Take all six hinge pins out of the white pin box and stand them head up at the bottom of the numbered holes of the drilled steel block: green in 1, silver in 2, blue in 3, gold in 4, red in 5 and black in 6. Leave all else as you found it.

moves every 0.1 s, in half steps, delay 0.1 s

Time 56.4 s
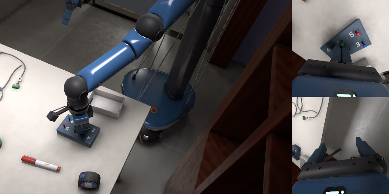C551 R432692507468587462484535592094e515668570 L469713373503600494465507593008e521630431

L503466501499502520500
L506476501498504533500
L508482502498504540500
L506484501492502549500
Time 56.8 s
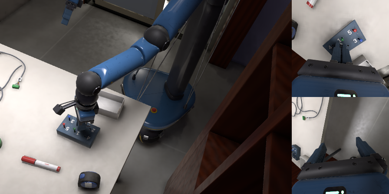C551 R432692507468587462484535592094e515668570 L470705373484598493466501594008e531645437

L506486501488502557500
L507488503484500559500
R501500502 L507490503481496558500
L507492503479492558500
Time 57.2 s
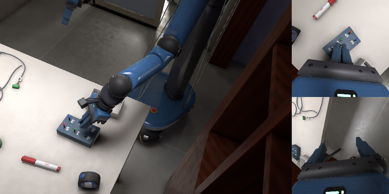C551 R432692507468587462484535592094e515668570 L471702374445582484467496594008e547661446

L508492502476488554500
L508496502476486550500
L508502502479486541500
L507512500485488527500
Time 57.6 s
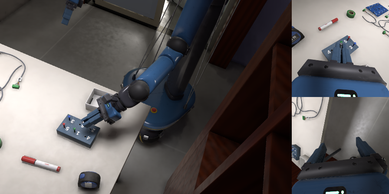C551 R432692507468587462484535592094e515668570 L473701374421551467460498592008e560671461

L507516500491492516500
L504510499496496508500
L503504501
hold
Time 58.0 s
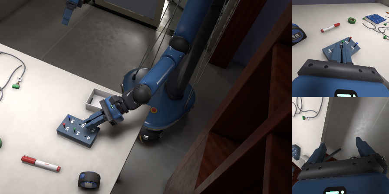C551 R432692507468587462484535592094e515668570 L474704374418541460456499590008e564673466

hold
L501502502503498501500
L501506502
L501508502
L501508502502500499500
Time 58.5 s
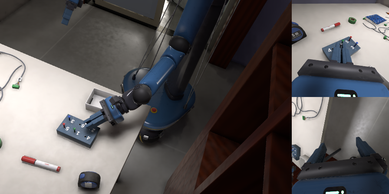C551 R432692507468587462484535592094e515668570 L474704374418541459455498589008e564673466

L504504502504500495500
L505500504505502489500
L508498504509502482500
L509498506514502474500
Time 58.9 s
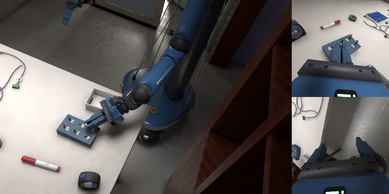C551 R432692507468587462484535592094e515668570 L475706375420545461455498589008e564673466

L511498505516500470500
L511498505516500470500
L511498505514502471500
L511498505514502471500
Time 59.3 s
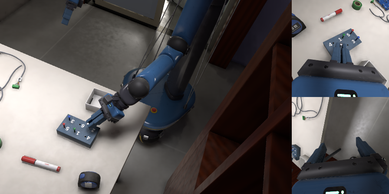C551 R432692507468587462484535592094e515668570 L477705376432566468455497589008e561671462

L511498505516502470500
L511498505514502471500
L507498503508500483500
hold
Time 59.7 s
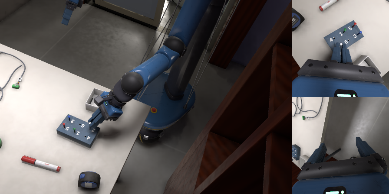C551 R432692507468587462484535592094e515668570 L479705377446581476456497590008e555668456

L501498502
hold
L500500500
L500508500
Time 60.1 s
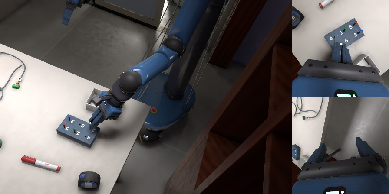C551 R432692507468587462484535592094e515668570 L480705377450584477455497589008e554668455

L500516500
L500518500
L500518500
L501514502
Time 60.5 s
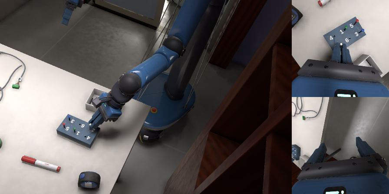C551 R432692507468587462484535592094e515668570 L480708377450584478455497589008e555668456

L501508502
L500504500
hold
hold
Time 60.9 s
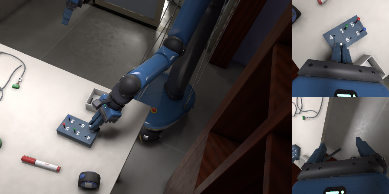C551 R432692507468587462484535592094e515668570 L480710377450583477455498589008e555668456

hold
L501504502502500499504
hold
hold
hold
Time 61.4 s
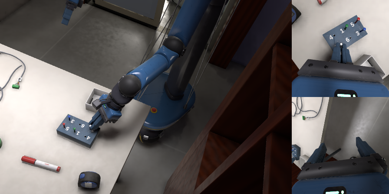C551 R432692507468587462484535592094e515668570 L480710377450583477455497589008e555668456

hold
hold
hold
hold
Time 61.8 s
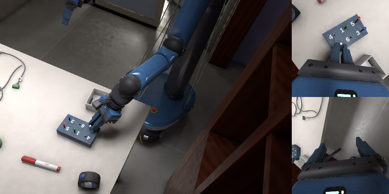C551 R432692507468587462484535592094e515668570 L480711378450584478455497589012e555668456

hold
hold
hold
R500496500 L500496500
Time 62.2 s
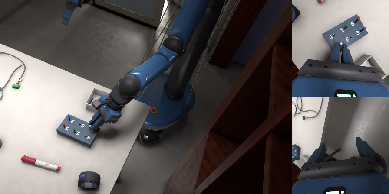C551 R432692507468587462484535592094e515668570 L480710378450584478455497589012e555668456

R500482500e500484500 L500482500e499482498
R500466500e500466500 L500466500e499464498
R500454500e500458500 L502452499e499456498
R503448501e499458498 L503448501e499458498
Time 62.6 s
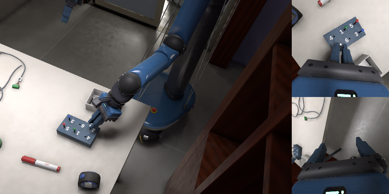C551 R432688507468587462484535592094e515664570 L480706377450584478455497589012e555664456

R503452501e499458498 L500452500e500460500
R500460500e500460500 L500460500e500460500
R498462501e500460500 L500462500e500460500
R500468500e501462502 L500470500e500460500
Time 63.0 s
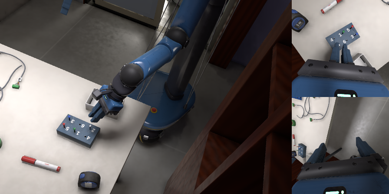C551 R432677507468587462484535592094e514654570 L480696377450584478455497589012e555655456

R500484500e504474502 L500484500e500472500
hold
hold
hold
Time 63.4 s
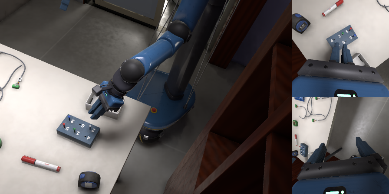C551 R432673507468587462484535592094e515649570 L480692377450584478455497589012e555649456

hold
L501498502490522492500
L501496504480546485500
L500496507473564482500
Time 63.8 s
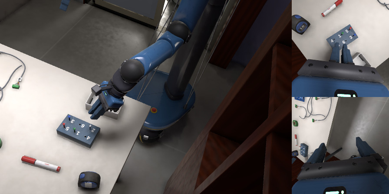C551 R432673507468587462484535592094e515649570 L480692377451584479462501592012e554649455

L500498510467578479500
L498500516464586479500
L500502522465590480500
L501504526466592482500
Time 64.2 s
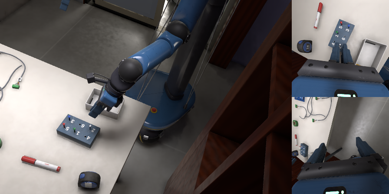C551 R432673507468587462484535592094e515649570 L480691380454587485519526595012e553648454

L500504532466594482500
L499506534466594485500
L499508537468594488500
L501510540471594489500
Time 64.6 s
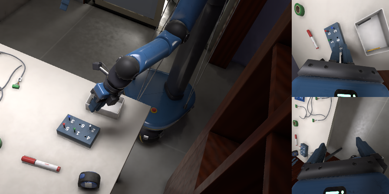C551 R432673507468587462484535592094e515649570 L480693386458590493578540548012e552648454

L499510542469594490500
L497510543470596491500
L499512544474596493500
L500514546475596495500
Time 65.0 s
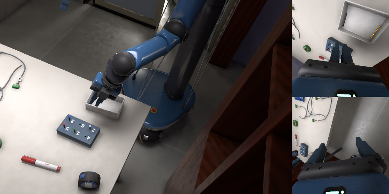C551 R432673507468587462484535592094e515649570 L479695396463593501590536474012e552649457

L500514546474598498500
L500512543476598500500
L500512543478596500500
L500512543479596502500
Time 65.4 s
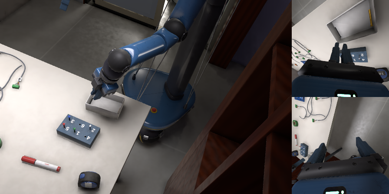C551 R432673507468587462484535592094e515649570 L479698405468594507553525419012e551650460

L499514542481598503500
L500514539482598505500
L499512537485598506500
L499512534487600509500
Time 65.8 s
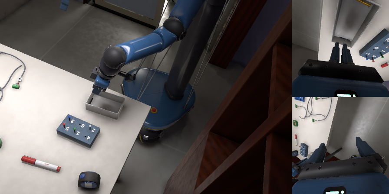C551 R432673507468587462484535592094e515649570 L479701415475596515473508404012e551650462

L500510529488600511500
L500510524489598512500
L500508522490598514500
L500506517490594514500
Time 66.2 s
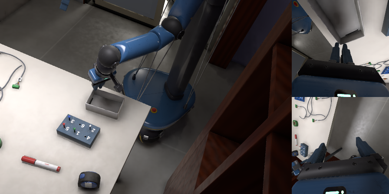C551 R432673507468587462484535592094e515649570 L479704421482596521419497442012e549650462

L500506510493586514500
L499504506496568512500
L499502503498550508500
L501500502498528504500
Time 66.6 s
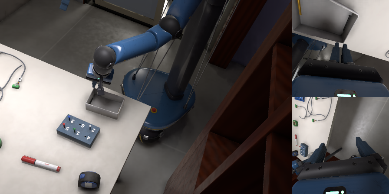C551 R432673507468587462484535592094e515649570 L479705424488596526401485507012e546648461

hold
hold
hold
L500498493500500500488
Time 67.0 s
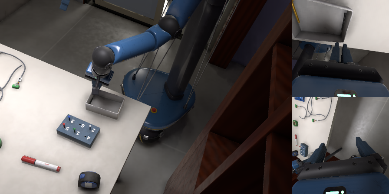C551 R432673507468587462484535592094e515649570 L479706425490596527404483524012e546648461

L498500487
L499500484
L499500484
L498500479501498502500
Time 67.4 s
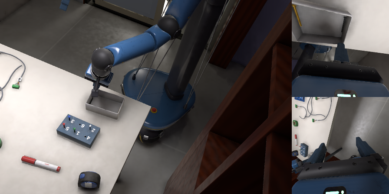C551 R432673507468587462484535592094e515649570 L479706422490596527404483524000e545647459

L497502473
L494516463500500500500
L491532455
L492540467
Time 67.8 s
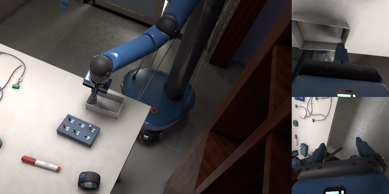C551 R432673507468587462484535592094e515649570 L477708415489595528404483524000e542644454

L492540481
L494532494
L496524501
L498516501
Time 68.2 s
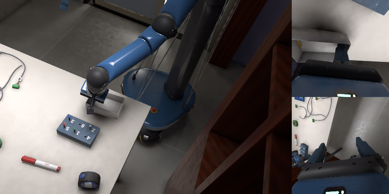C551 R432673507468587462484535592094e515649570 L476717411490595528404483524000e537639449

L500508500
L504504499
L509504499
L513504498
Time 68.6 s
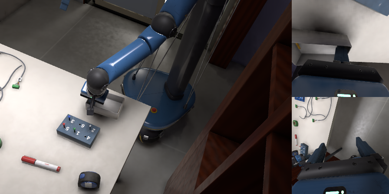C551 R432673507468587462484535592094e515649570 L476718411489596527405482524000e537638448

L515504497
L511496498
L503490501
L491490504
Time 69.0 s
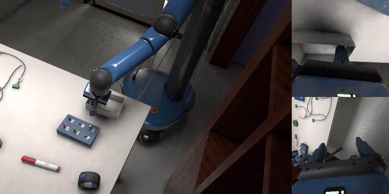C551 R432673507468587462484535592094e515649570 L478718411489596527404482524000e539640449

L482494505
L486498505
L496504501
L499508498
